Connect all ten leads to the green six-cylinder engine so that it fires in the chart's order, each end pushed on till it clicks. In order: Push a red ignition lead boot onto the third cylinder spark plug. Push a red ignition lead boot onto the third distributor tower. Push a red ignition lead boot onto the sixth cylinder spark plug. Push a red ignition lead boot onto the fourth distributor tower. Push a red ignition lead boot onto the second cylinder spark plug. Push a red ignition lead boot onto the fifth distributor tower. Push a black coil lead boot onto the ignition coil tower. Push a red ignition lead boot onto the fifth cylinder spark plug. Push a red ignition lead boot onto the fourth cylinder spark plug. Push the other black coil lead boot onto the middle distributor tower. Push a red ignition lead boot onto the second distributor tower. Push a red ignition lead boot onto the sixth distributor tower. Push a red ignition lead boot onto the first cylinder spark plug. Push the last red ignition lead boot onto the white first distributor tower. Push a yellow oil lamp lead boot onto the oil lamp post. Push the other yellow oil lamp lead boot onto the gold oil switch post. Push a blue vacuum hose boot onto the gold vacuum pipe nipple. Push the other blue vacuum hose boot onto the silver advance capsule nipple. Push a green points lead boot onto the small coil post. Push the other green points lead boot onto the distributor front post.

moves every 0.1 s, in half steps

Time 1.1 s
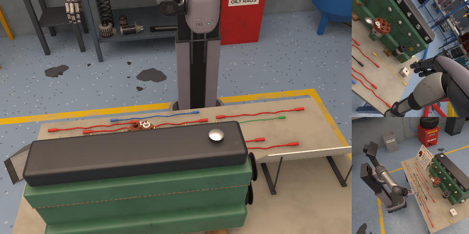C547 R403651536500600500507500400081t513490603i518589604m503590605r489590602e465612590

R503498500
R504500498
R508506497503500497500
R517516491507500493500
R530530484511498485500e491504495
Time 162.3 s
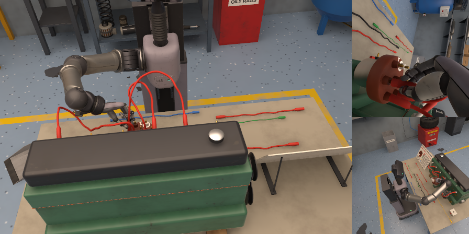C547 R451706441549578461564498577007t510532604i519550606m503553605r492534551e396690505

R501504499t506530484r500500498
R501508499r500501498
R501514499
R504520498
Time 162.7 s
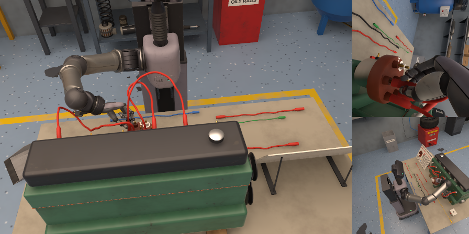C547 R451706441549578461564498577006t510532604i520550606m503553605r491535549e395690505

R504526498r500501498
R504530496
R504534496
R505534494
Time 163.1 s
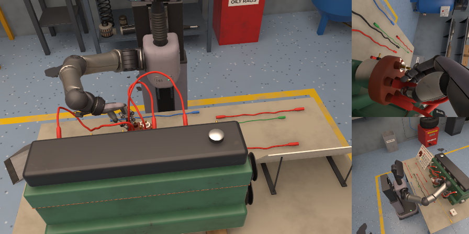C547 R451708441550577460564498577005t508532604i520548605m502553605r491536548e395690506

hold
hold
hold
R504518493
R504512493
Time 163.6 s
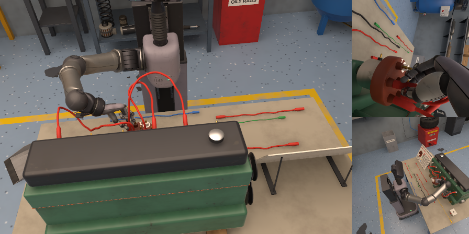C547 R451709441550577460564498577005t507532604i520547605m502552605r491536547e394691506

R504504493
R504498496
R504492496
R503488497
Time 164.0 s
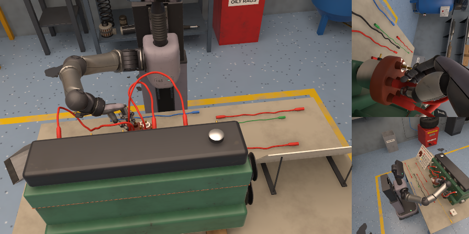C547 R451708441549578461564498577006t509532604i520548605m503553605r491536547e395690506

hold
R504490498
hold
hold
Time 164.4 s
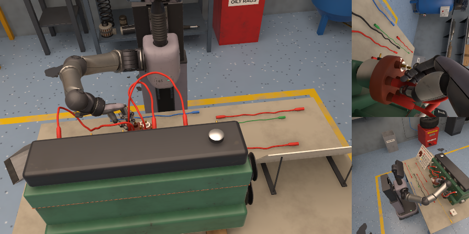C547 R451708441549579462564498577006t511532604i520548605m503553605r491536547e396690505

hold
Rt505527486i497487494m501486493
Rt503512494i498496497m501493496r500499503
Rt502494500i500506500m501502499r500498506
Rt502488500i501510500m502506500r500498506
Rt501487500i500510500m501506500r500499506
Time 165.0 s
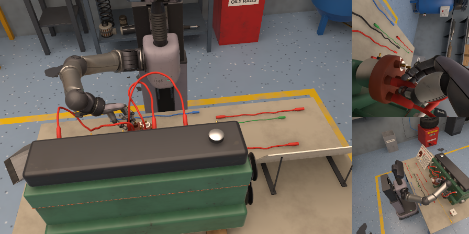C547 R451707440549578461564498577014t513528604i521554605m504555605r492534552e396689505

Ri499507500m502505500r500500505
Rt500496500i499502500m501501500r500501505
hold
hold
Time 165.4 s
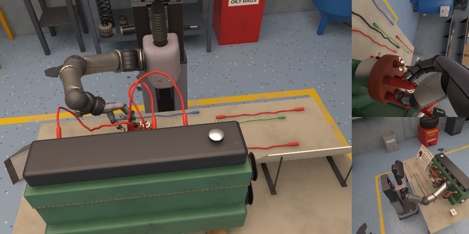C547 R451707440549578461564498577028t513519604i520560605m505559605r492534557e396689505

Rt500501500
Rr500501500
R500498503r500500499
R496496507
R489492512
R480486519r500500499
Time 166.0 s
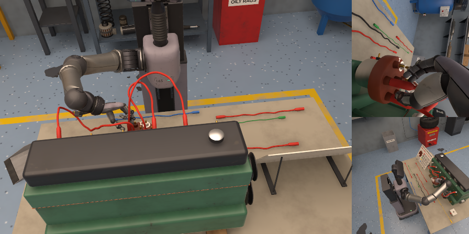C547 R450707441549578461564498577027t513520604i520559605m505559605r492534557e395689506

R469480528500502500500
R463482537504508498500
R462488544511514497500
R467500545518522495500
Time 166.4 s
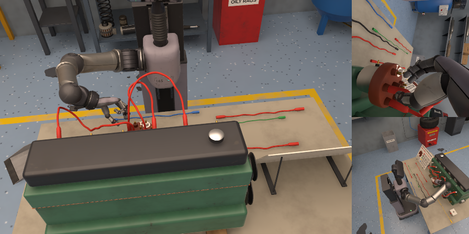C547 R445704446548578461566497575027t513520604i520559605m505559605r492534556e390690511

R472512545525530493500
R477520544528534493500
R478526542531538493500
R481528542531540493500
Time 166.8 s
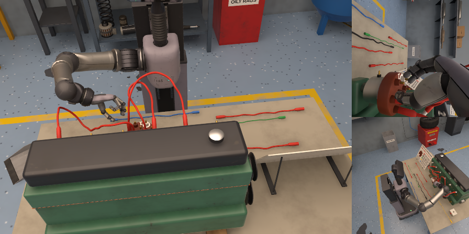C547 R440707452545582464577485561027t513520604i520559605m505559605r492534556e383694518

R481528542531540493500
R481528542529542494500
R481528542529542494500
R481528542529542494500
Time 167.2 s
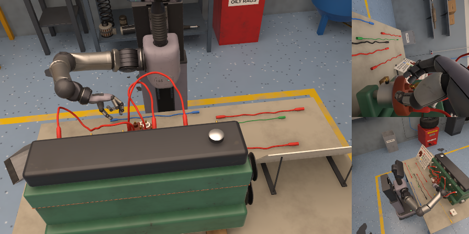C547 R437711459540586468588474539027t513520604i520559605m505559605r492534556e376700527

R482528540529542494500
R482528540528542496500
R482528540528542496500
R485522535522536496500
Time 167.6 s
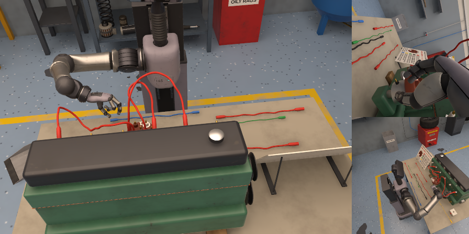C547 R434716465536589473593467514027t513520604i520559605m505559605r492534556e371708536

R493514523
hold
R502502504503504500500
hold
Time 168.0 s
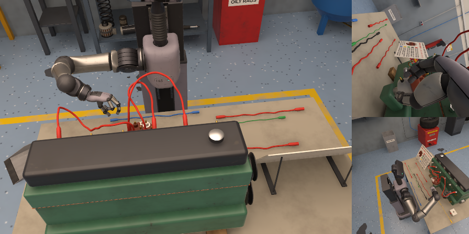C547 R432718468534591475594465502027t513520604i520559605m505559605r492534556e370713539

hold
hold
Rt504510501i498507500m498494501r500499504
Rt504511501m498488495r500501507
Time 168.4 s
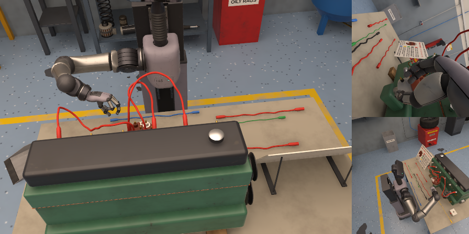C547 R432718468534591475594465502023t514524605i519562605m504556606r492533558e370713539

Rt504511500i498506500m499488495r499501507
Rm500489494r499502507
Rm501490494r499503507
Rm501490493r499503507
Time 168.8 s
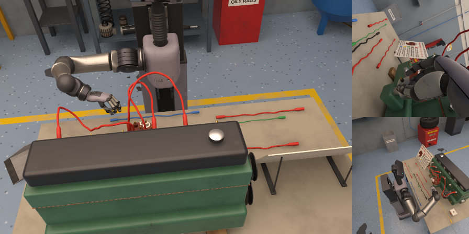C547 R432718468534591475594465502009t517532604i518566605m504541598r491536567e370713539

Rm501490492r500504507
Rm500491492r500504507
Rm500492491r500505507
Rm500492491r500506506
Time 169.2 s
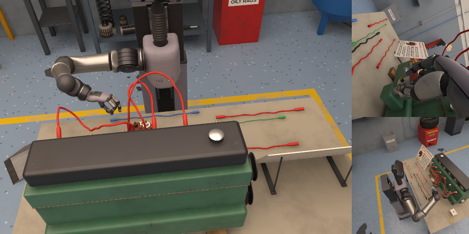C547 R432718468534591475594465502003t517532604i518566605m504530587r490541576e370713539

Rm500494491r500506506
Rm500496492r500507506
Rr500505505
Rm500499495r500504504
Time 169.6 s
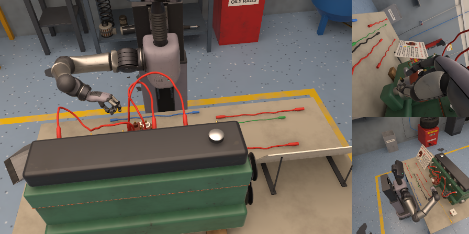C547 R432718468534591475594465502001t517532604i518566605m504525578r490549583e370713539

Rm500500495r500503504
Rr500502504 B499504500
Rm500500496r500502503 B497512500
Rm500501496r500502503 B495521500
